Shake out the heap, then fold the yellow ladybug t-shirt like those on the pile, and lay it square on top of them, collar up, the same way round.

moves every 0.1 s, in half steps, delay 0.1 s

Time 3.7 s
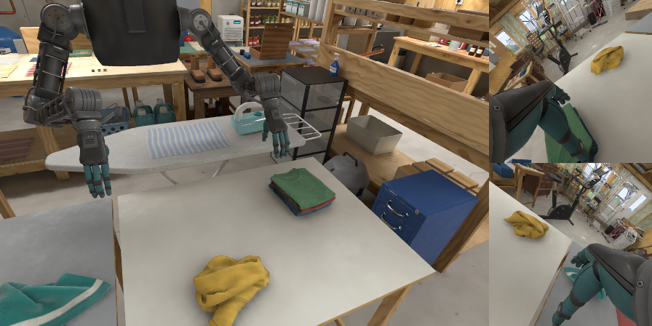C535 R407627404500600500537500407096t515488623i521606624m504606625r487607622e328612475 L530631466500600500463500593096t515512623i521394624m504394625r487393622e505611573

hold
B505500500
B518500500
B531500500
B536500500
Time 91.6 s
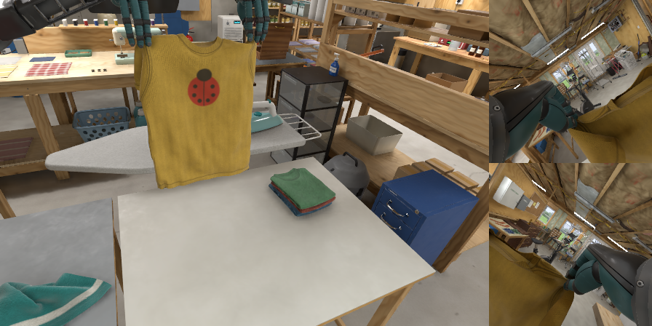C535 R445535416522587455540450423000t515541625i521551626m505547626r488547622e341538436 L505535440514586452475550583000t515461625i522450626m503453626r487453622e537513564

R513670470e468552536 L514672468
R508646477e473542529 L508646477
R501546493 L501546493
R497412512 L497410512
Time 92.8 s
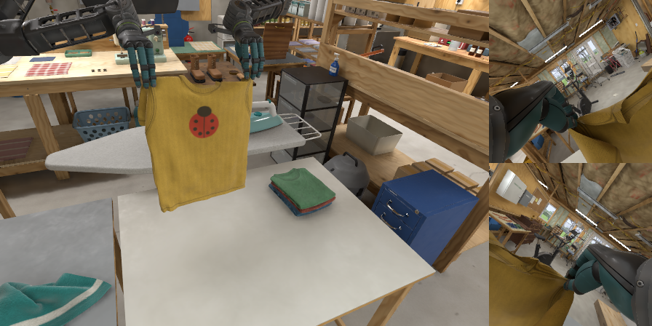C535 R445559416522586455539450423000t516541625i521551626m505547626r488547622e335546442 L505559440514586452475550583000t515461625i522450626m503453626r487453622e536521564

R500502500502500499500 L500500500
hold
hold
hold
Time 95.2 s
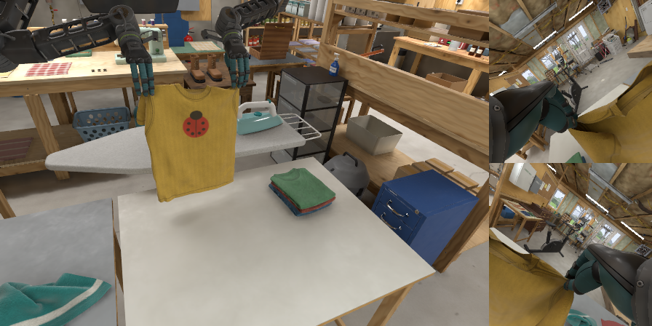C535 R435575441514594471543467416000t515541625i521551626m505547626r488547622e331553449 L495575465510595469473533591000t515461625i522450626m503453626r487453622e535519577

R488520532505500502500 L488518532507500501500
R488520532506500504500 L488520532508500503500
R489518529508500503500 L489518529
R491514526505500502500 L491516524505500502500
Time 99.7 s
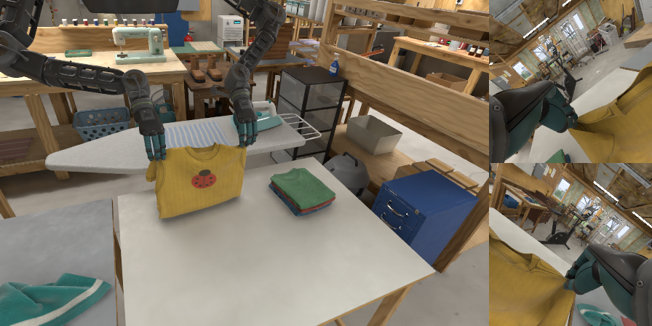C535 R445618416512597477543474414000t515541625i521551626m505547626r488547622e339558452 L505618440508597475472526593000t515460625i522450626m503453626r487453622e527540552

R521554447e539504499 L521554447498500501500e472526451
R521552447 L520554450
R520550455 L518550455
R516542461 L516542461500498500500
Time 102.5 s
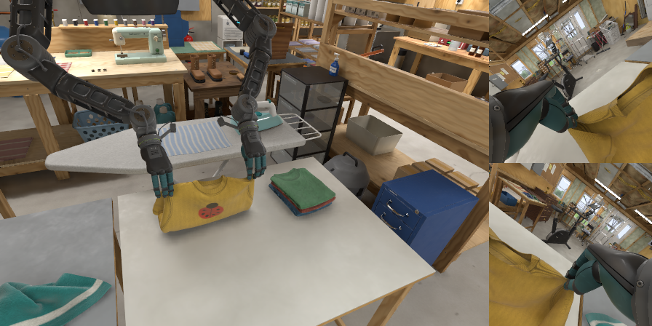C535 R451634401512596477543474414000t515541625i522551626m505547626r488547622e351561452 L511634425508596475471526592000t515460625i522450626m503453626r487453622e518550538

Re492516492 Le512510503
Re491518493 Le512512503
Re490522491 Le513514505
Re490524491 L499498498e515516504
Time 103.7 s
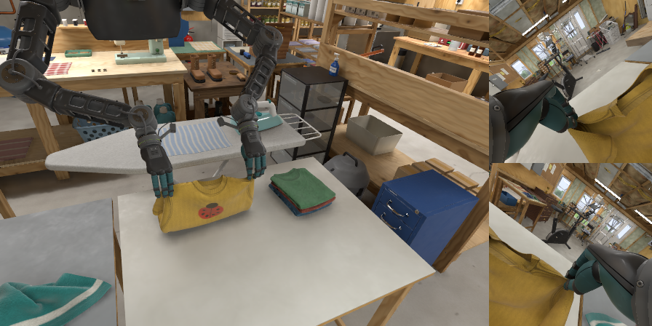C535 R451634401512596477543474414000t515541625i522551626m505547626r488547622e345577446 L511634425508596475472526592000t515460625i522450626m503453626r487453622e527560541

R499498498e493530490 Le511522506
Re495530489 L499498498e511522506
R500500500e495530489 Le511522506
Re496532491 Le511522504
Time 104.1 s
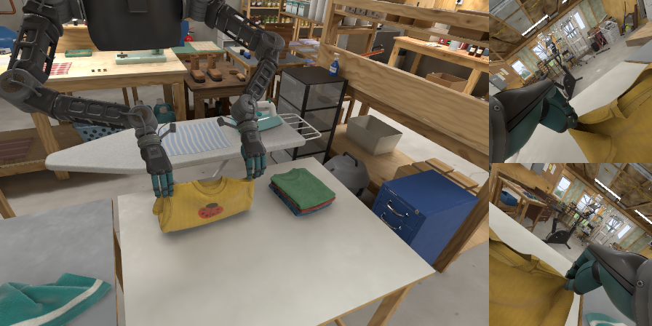C535 R451634401512596477543474414000t515541625i522551626m505547626r488547622e344584443 L511634425508596475471526592000t515460625i522450626m503453626r487453622e529565542

Re498530490 Le511522504
Re498530490 Le509524505
Re498530490 Le509524505
R500500500e500530489 Le509524505
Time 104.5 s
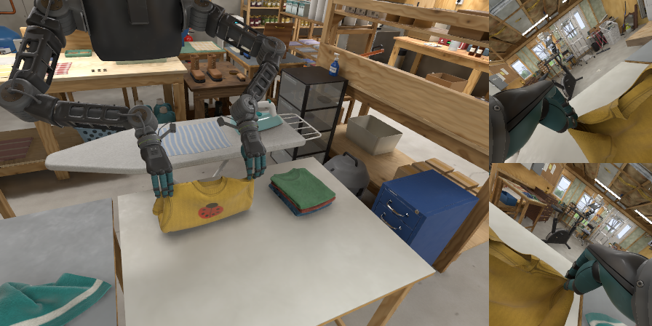C535 R451634401513596477543474414000t515541625i522551626m505547626r488547622e343590442 L511634425508597475472526592000t515460625i522450626m503453626r487453622e531570543

Re500530489 Le509524505
Re500530491 Le509524505
Re502530490 Le506524504
Re502530490 Le506526504
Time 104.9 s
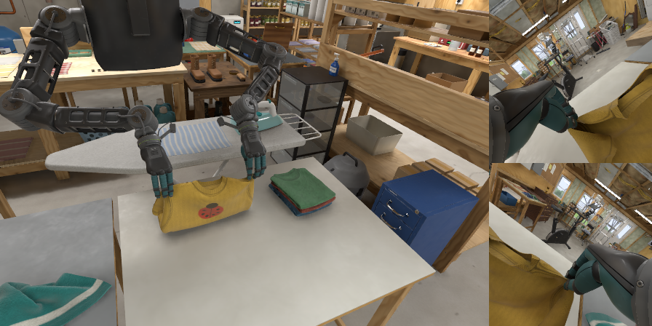C535 R451634401513596477543474414000t515541625i522551626m505547626r488547622e343596440 L511634425508597475471526592000t515460625i522450626m503453626r487453622e532575544

Re502530490 Le506526504
Re502528490 Le506524504
Re505528491 Le505524502
R502502499501500502500e505528491 Le505524502
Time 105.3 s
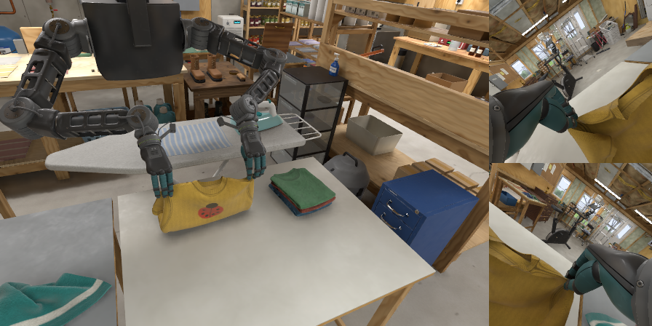C535 R451634401513596477543474414000t515541625i522551626m505547626r488547622e343602438 L511634425508597475472526592000t515460625i522450626m503453626r487453622e534580544

Re505524491 Le505522502
Re504520494 Le503520501
Re502518495 L500500500e503516501
Re500516496 Le503514501
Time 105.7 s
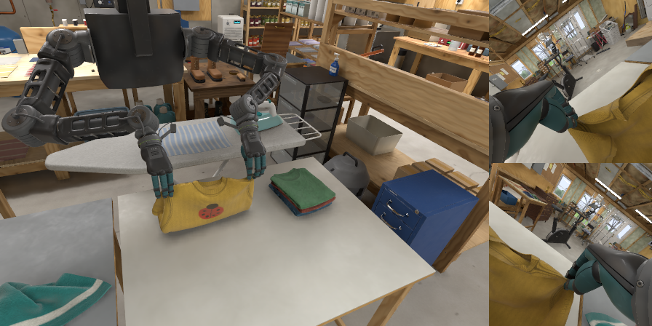C535 R451634401512597477544474414000t515541625i522551626m505547626r488547622e344607436 L511634425508597475472526592000t515460625i522450626m503453626r487453622e534584545

Re500514496 Le503512501
hold
Re501510497 L500502500e501508502
Le501510502
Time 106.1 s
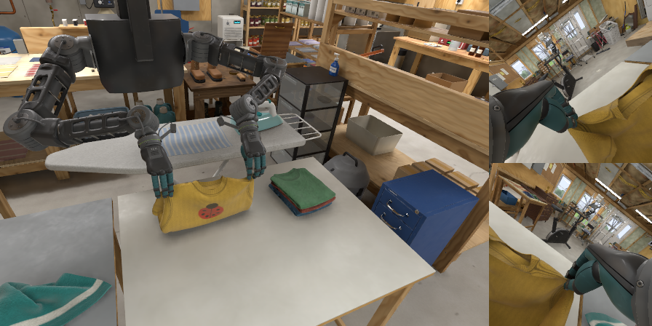C535 R451634401512597477544474414000t515541625i522551626m505547626r488547622e344608436 L511634425508597475472526592000t515460625i522450626m503453626r487453622e535586545

R500504500
hold
hold
hold
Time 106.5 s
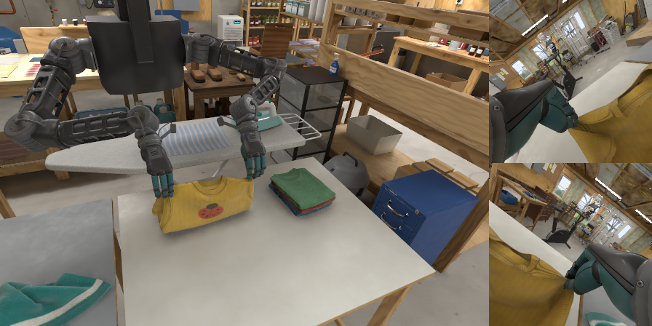C535 R451634401512597477544474414000t515541625i522551626m505547626r488547622e344609435 L511634425508597475472526592000t515460625i522450626m503453626r487453622e535587545

hold
R502506495 L501508493
R503514488 L505514487500502500500
R508524479500498500500 L510524478
R511532471 L511532471500504500500
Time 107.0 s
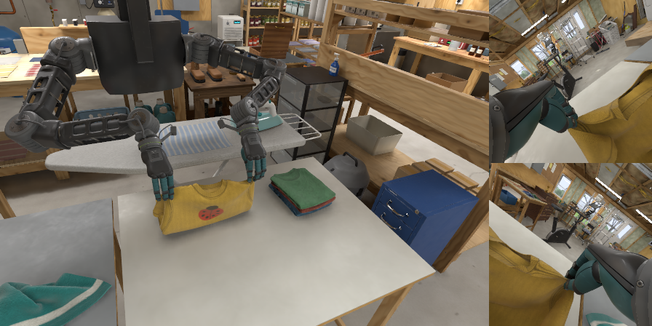C535 R452637398512597477544474414000t515541625i522551626m505547626r488547622e345610436 L512637423507597475472526592000t515460625i522450626m503453626r487453622e534588543

R513540464500496500500t505540477 L513540464
R513544460500496500500 L516544461501504502500
R515546459501496502500 L517546458503504501500
R517546460501496502500 L517548460502504499500
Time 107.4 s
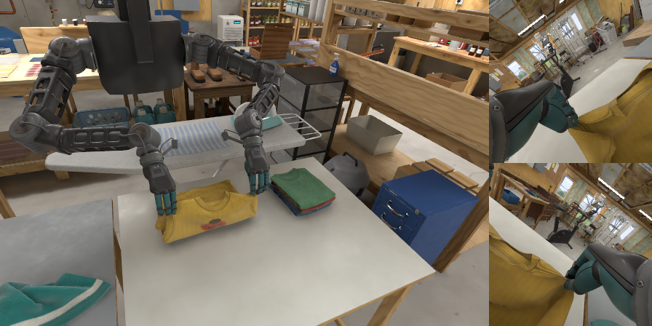C535 R455645391512597478546475415000t515541625i522551626m505547626r488547622e347612437 L515645415506597476475525594000t515460625i522450626m503453626r487453622e531592536

R517546458500496500500 L517546458
R517546458 L517546458500502500500
R514546457500498500500 L517546458501502502500
R517544458 L517548460e475510456
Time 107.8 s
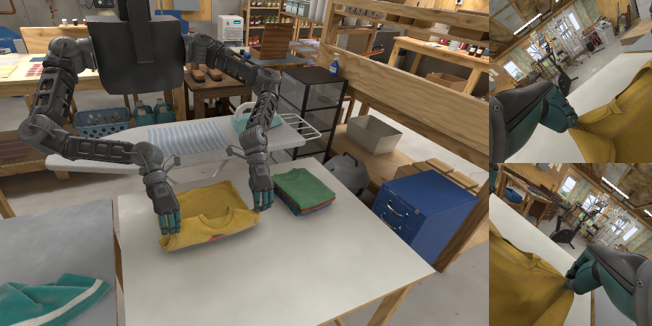C535 R459655382512597479548476416000t515541625i521551626m505547626r488547622e353613438 L518655406505597477477524594000t515460625i522450626m503453626r487453622e526595528

R517544458502500499500e535498500 L517546458502500499500
R518544457 L517544458
R516544456500500500500 L517546458
R515546459 L517548460
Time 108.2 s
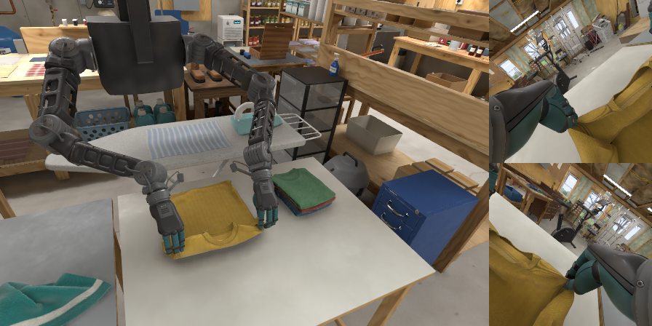C535 R462663374512597480548476416000t515541625i522551626m505547626r488547622e358613438 L521663398505597478477523595000t515460625i522450626m503453626r487453622e522597521

R516546461501500502500 L516548461
R515546459 L516548461
R515542463 L515544463500500500500
R512538468 L512538468
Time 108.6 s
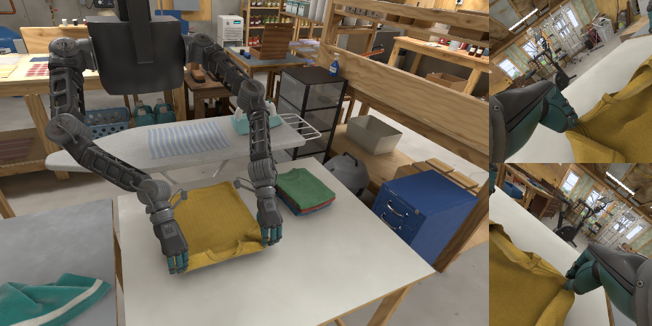C535 R465674365511597480549477416000t515541625i521551626m505547626r488547622e372612442 L525674389505597478477523595000t515460625i522450626m503453626r487453622e508602507

R509528476 L511528476
R505518482 L509524485
R502510490 L505514496502498499500
L502506499
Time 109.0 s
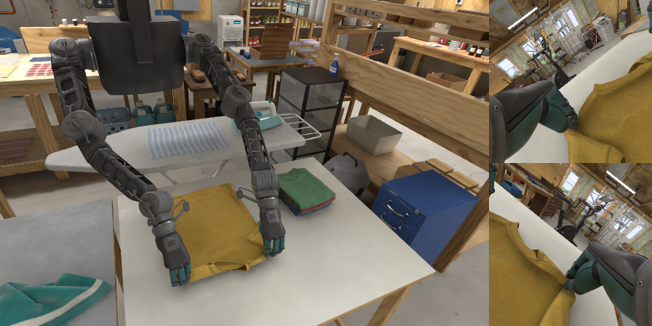C535 R467679361511597480549477416000t515541625i521551626m505547626r488547622e381610444 L526679386504597478477523595000t515460625i522450626m503453626r487453622e495604500

hold
hold
hold
hold
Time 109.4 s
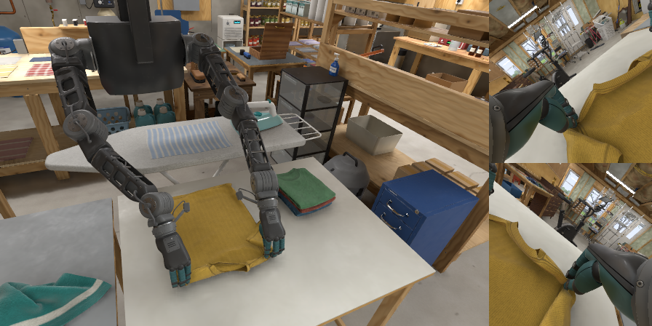C535 R467679361511597480549477416000t515541625i522551626m505547626r488547622e381610445 L526679385505597478476522595000t515460625i522450626m503453626r487453622e494604499

Rt504532483i497479490m500493495r499504500 Lt505466482i497519490m501507494r500496500
Rt501509495i499500499m499508499r499514501 Lt502490495i499501498m501492499r499489501
Rt500485499i499516500m500520500r499525502 Lt501513499i499483500m500480500r499479501
Rt500479500i499520500m500523500r500517500 Lt500520501i499479500m501481501r499480500
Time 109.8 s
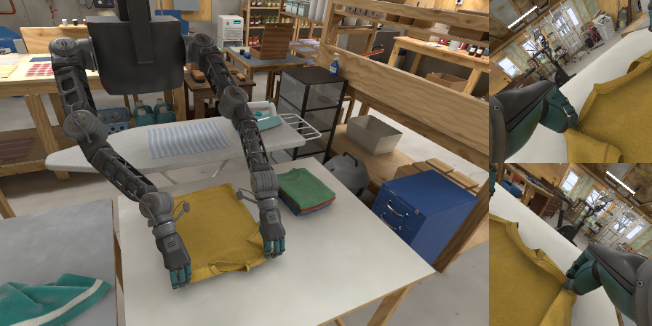C535 R467679361511597480549477416000t515541623i521555626m504555625r486560623e381610445 L526679385505597478476522595000t515459623i521445625m503444625r487442623e494604499

Rt500476501i499521499m501518500r501508498 Lt501524501i499478499m501484500r501489499
Rt500488501i500510499m500509500r501505498 Lt500512501i500490500m501491500r501492499
Rt500497500m500503500 Lt500503500i500498500
Lr500497500
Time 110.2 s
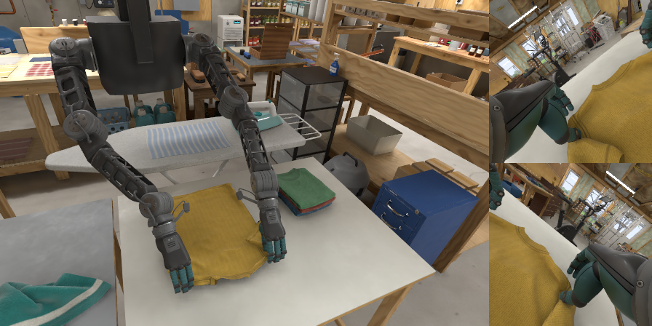C535 R467679361511597480549477416038t515520624i521573625m504573625r487572621e381610445 L526679385505597478476522595039t515480624i521426625m504428625r487428622e494604499

Ri500499500
hold
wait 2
R500496500 L500498500e501496502
R500488500e497486499 L500488500e503486501
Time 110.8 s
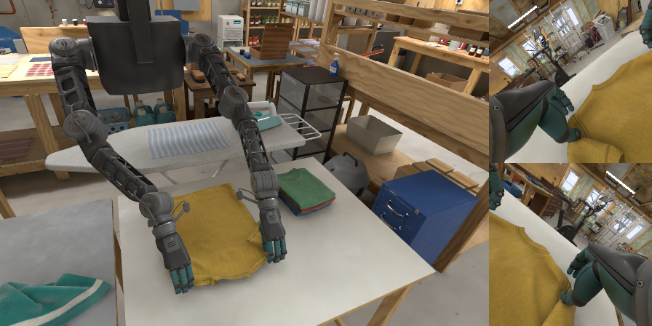C535 R467679361511597480549477416037t515521624i521573625m504573625r487573621e381610444 L526679386505597478476522595037t515479624i521427625m504427626r487427622e495604499

R500474500e499472498 L500472500e503472501
R500458500e497460499 L500458500e506462504
R500448500e494456496 L500450500e515454509
R500448500e491456495 L498448501e519452509
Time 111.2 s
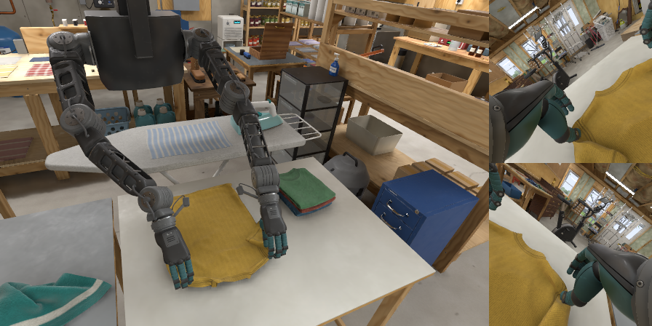C535 R467671361511597480549477416037t515521624i521573625m504573625r487573621e380603444 L527671386505597478476522595037t515479624i521427625m504427626r487427622e496597500

R500456500e497458499 L500454500e509456505
R500458500e500460500 L500460500e501460502
R500460500e498460501 L498462501e501460502
R500460500e500460500 L498460501e503460501
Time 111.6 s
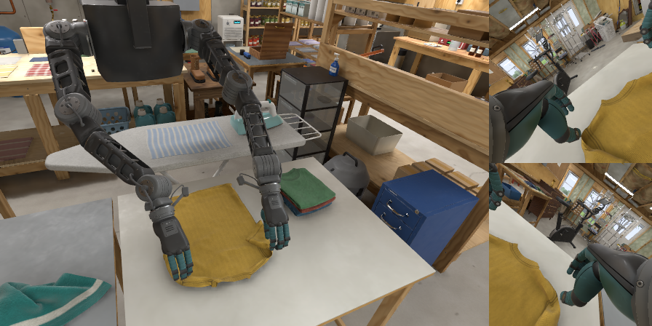C535 R467661361511597480549477416037t515521624i521573625m504573625r487573621e379595443 L526662385505597478476522595037t515479624i521427625m504427626r487427622e498588500

R500460500e500460500 L500460500e501458502
R500462500e501460502 L500462500e497460499
R498462501e501460502 L500462500e498460501
R500462500e501460502 L500462500e497460499
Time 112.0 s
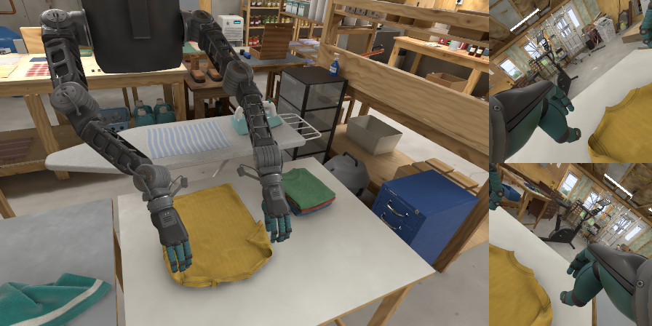C535 R467653361511597480549477416037t515521624i521573625m504573625r487573621e379586444 L526654385505597478476522595037t515479624i521427625m504427626r487427622e498580500

R500460500e500460500 L500460500e501460502
R500460500e500460500 L500460500e500462500
R500460500e500458500 L500460500e498460501
R500464500e503458503 L500464500e493462499
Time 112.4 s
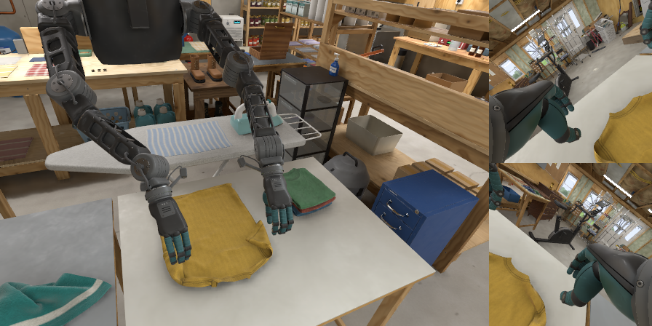C535 R467646361511597480549477416037t515521624i521573625m504573625r487573621e379580443 L527646386505597478476522595037t515479624i521427625m504427626r487427622e498573500

R500472500e509460507 L500472500e479466492
R500486500e509476505 L500486500e480480494
Re503492503 Le492492497
hold
